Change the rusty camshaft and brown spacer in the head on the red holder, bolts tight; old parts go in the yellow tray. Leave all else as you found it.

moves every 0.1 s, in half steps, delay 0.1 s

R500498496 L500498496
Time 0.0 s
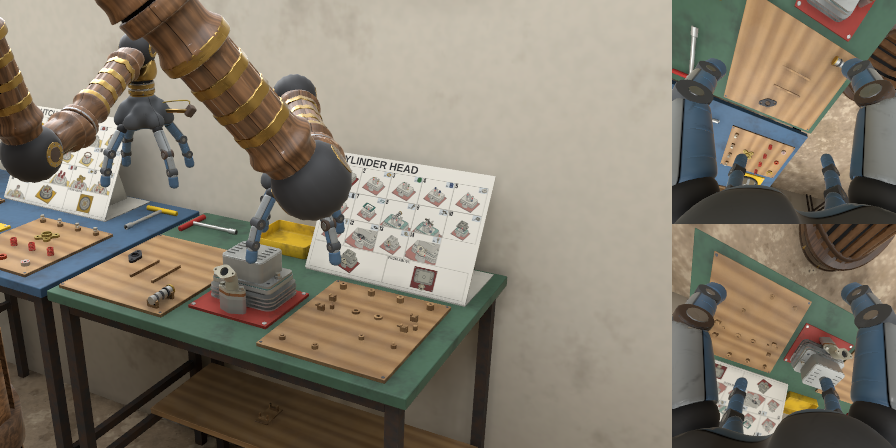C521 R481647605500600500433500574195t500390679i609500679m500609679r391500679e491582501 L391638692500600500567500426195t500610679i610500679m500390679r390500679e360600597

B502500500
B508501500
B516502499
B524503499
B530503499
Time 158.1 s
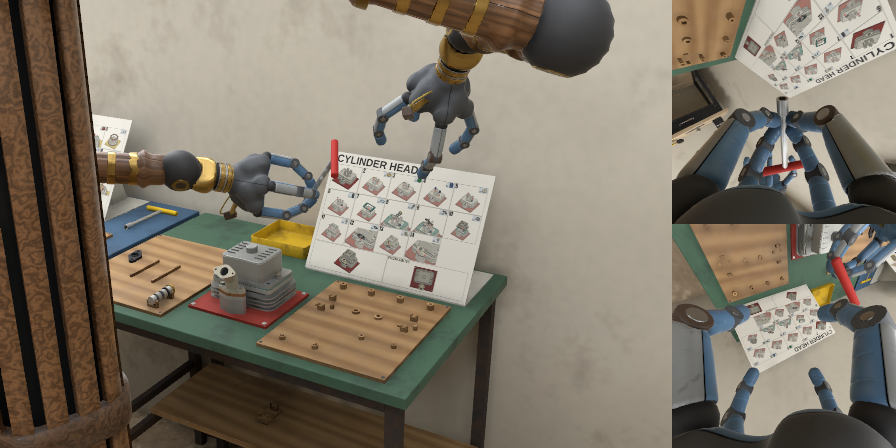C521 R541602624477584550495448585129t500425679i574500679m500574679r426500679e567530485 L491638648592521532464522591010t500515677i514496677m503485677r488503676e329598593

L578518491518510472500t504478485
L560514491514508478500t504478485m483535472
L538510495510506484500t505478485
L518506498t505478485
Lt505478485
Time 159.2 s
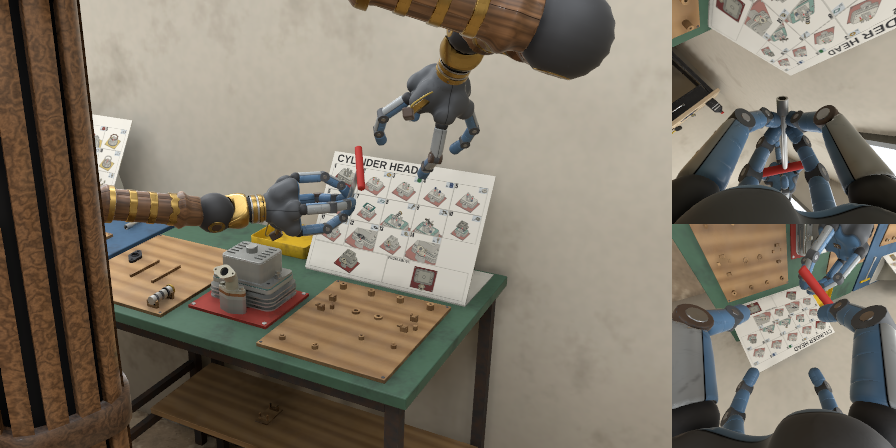C521 R541602623477583551495447585129t500425679i574500679m500574679r426500679e567531485 L506641646596500527473517595010t500515677i514496677m502485677r488503676e349606585

R488500500 Lt505478484
R468502500e500500510 Lt505478485
R448506503500502498500e500500516 Lt505478485
R432510505 L498498500t505478485
R422512507500502496500 Lt505478485m481535471
R418516507500502496500 Lt505478485
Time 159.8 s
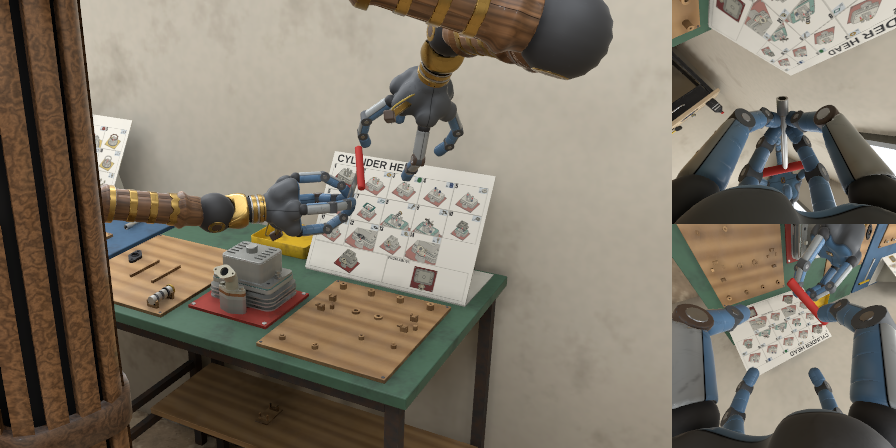C521 R529605625478583551496447585129t500425679i574500679m500574679r426500679e566533489 L506640646596500527473517595010t500515676i514496677m502485676r488503675e349606585

R426518509500502498500 Lt506478485
R444520511500502498500 Lt506478485
R462526513e492520530 Lt506478485
R476530516e492518526 Lt506478485
R484528516e490520524 Lt506478485
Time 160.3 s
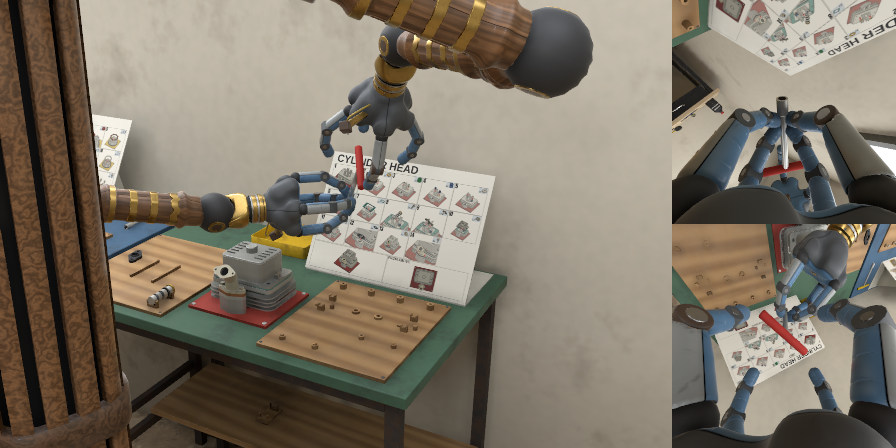C521 R514611628481584551496448585129t500425679i574500679m500574679r426500679e564540496 L506640646596500527473517595010t500515676i514496677m502485677r488503676e349606585

R488524514e492516520 Lt506478485
R492520510e494512514 Lt506478485
R494510506 Lt506478485
R496502502 Lt506478485
Lt506478485
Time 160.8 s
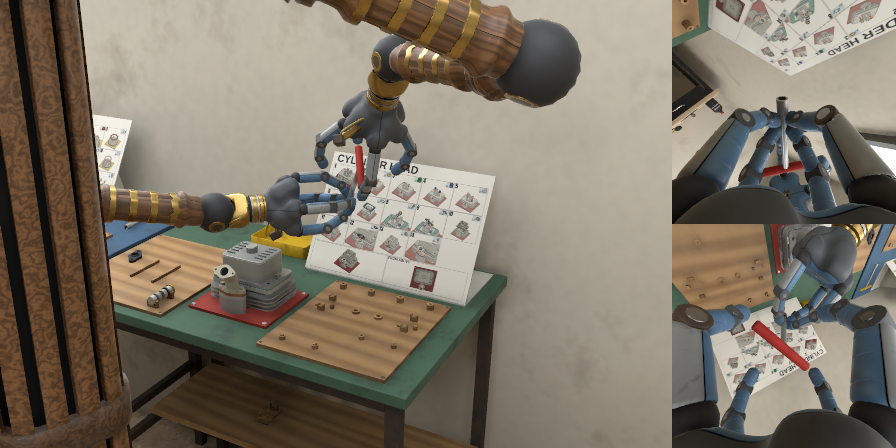C521 R512616632481584551496448585129t500425679i574500679m500574679r426500679e562543500 L506640646596500527473517595010t500515676i514496677m502485677r488503676e349606585

R498500498 Lt506478485
Lt506478485
Lt506478485
Lt506478485
Lt506478485
Lt506478485
Lt506478485m481536470
R500500498t500505500i495500500m500495500r504500500 Lt506478485
Rr505500500 Lt506478485
Rt500505500i495500500m500495500r505500500 Lt506478485
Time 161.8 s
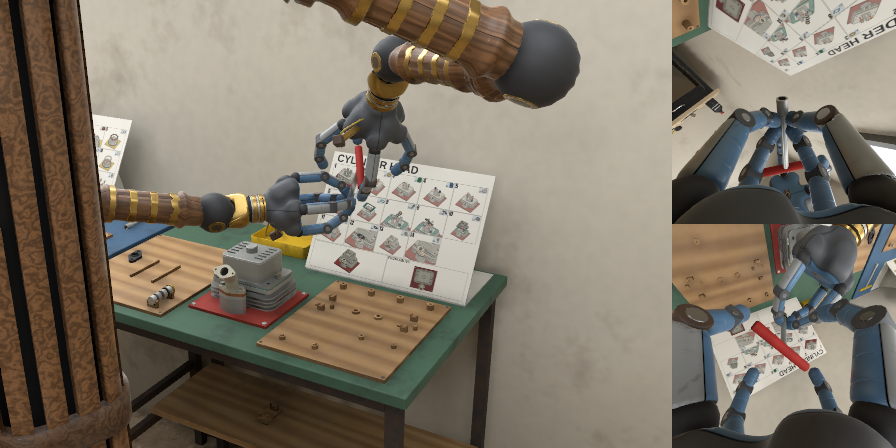C521 R513617632481584551496447585125t500428679i572500679m500572679r427500679e562543499 L506640646596500527473517595010t500515676i514496677m502485676r488503676e349606585

Rt500505500i495500500m500495500r505500500 Lt506478485
Rt500505500i495500500m500495500r505500500 Lt506478485
Rt500505500i495500500m500495500r505500500 Lt506478485
Rt500505500i495500500m500495500r505500500 Lt506478485
Rt500505500i495500500m500495500r505500500 Lt506478485
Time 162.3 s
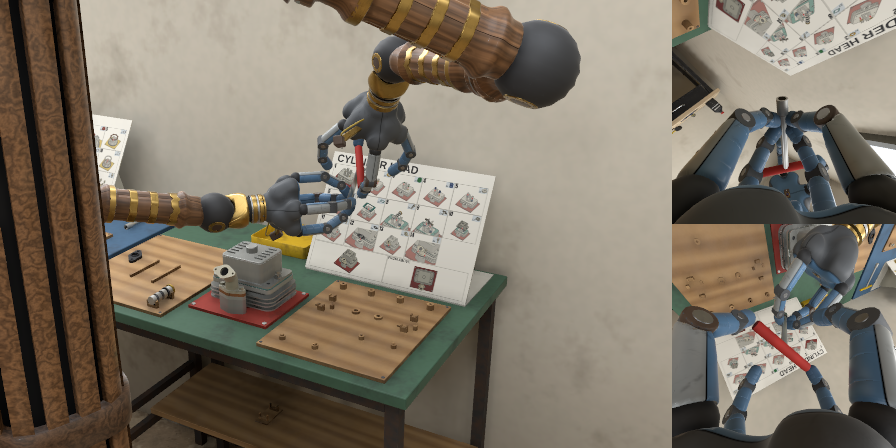C521 R513617632481584551496447585110t500435679i565500679m500565679r434500679e562543499 L506640646596500527473517595010t500515676i514496677m502485676r488503676e349606585

Rt500501500i495500500m500495500r505500500 Lt506478485
Ri495500500m501500500r505500500 Lt506478485
Ri495500500r505500500 Lt506478485
Ri495500500m500501500r505500500 Lt506478485
Ri495500500r505500500 Lt506478485
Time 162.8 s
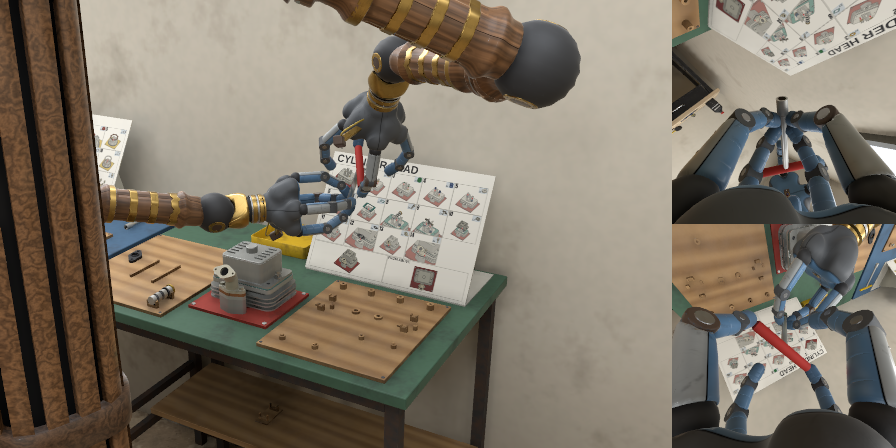C521 R513617632481584551496447585108t500436679i558500679m500564679r442500679e562543499 L506640646596500527473517595010t500515676i514496677m502485676r488503676e349606585

Ri495500500r505500500 Lt506478485
Ri495500500r505500500 Lt506478485
Ri495500500r505500500 Lt506478485
Ri495500500r505500500 Lt506478485
Ri495500500r505500500 Lt506478485
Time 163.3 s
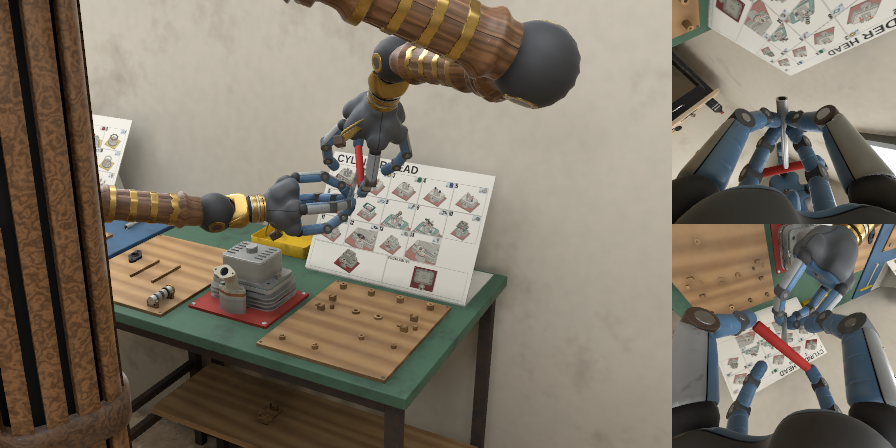C521 R513617632481584551496447585109t500436679i550500679m500564679r449500679e562543499 L506640646596500527473517595010t500515676i514496677m502485676r488503676e349606585

Ri495500500r505500500 Lt506478485
Ri495500500r505500500 Lt506478485
Ri495500500r505500500 Lt506478485
Ri495500500r505500500 Lt506478485
Ri495500500r505500500 Lt506478485
